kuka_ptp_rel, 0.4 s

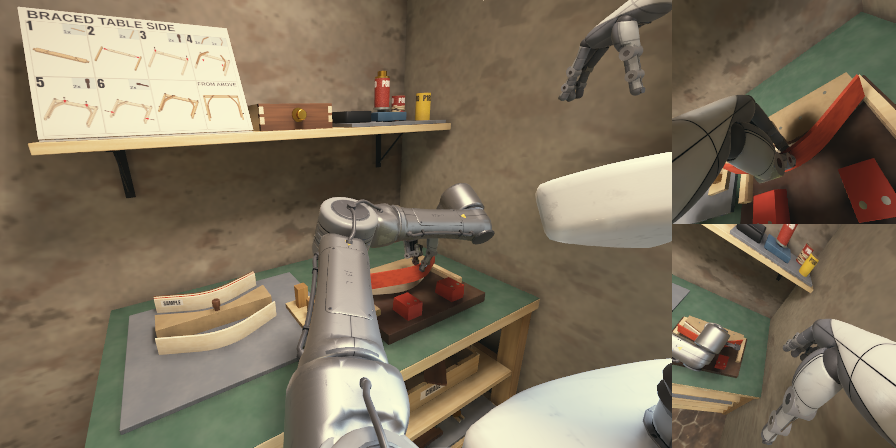R joints 137 79 -73 69 -80 112 -157, 469 -322 560, 0 0 -100, 100 0 0, 104, tips 9 -10 133, 25 112 135, 7 113 135, -11 113 131. L joints 106 16 -85 77 73 -96 110, 700 -110 124, -2 3 -100, -86 -50 0, 0, tips 17 -43 133, 18 -58 135, 7 -49 68, -11 -46 60. Torso joints 592. Base. Camera -45 267 525, 93 -18 -32, -20 -98 -3

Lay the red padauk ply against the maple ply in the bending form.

R: PTP_REL {A1 0.04, A2 -0.03, A3 0.01, A4 0.05, A5 0.01, A6 0.03, A7 0.08}
L: PTP_REL {A1 -1.69, A2 -3.14, A3 -1.44, A4 -3.38, A5 -0.68, A6 -0.71, A7 1.04}
L: SET_thumb({thumb_x 0.0, thumb_y -0.1, thumb_z 0.9})
